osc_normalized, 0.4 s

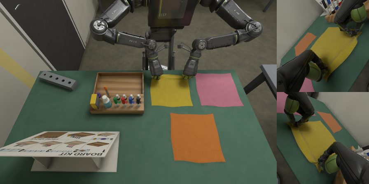R 398 -81 21, 0 -1 -100, 93 38 -1, 0, tips 15 32 124, 22 43 123, 6 43 123, -10 41 57, -22 42 51. L 403 95 22, 0 0 -100, -93 37 0, 0, tips 16 -36 123, 22 -43 123, 6 -45 124, -10 -43 56, -22 -41 51. Base. Camera 952 -188 760, -51 -2 -86, 0 100 -2

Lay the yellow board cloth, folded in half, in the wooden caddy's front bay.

[0.039, 0.002, 0.125, 0.000, 0.000, 0.000, 1.00, 0.000, 0.000, 0.000, 0.000, 0.000, 0.000, 0.000, 0.000, 0.000, -0.006, 0.013, -0.006, 0.000, 0.000, 0.000, 0.045, -0.002, 0.128, 0.000, 0.000, 0.000, 1.00, 0.000, 0.000, 0.000, 0.000, 0.000, 0.000, 0.000, 0.000, 0.000, 0.000, 0.000, 0.000, 0.000, 0.000, 0.000, 0.000, 0.000, 0.000]
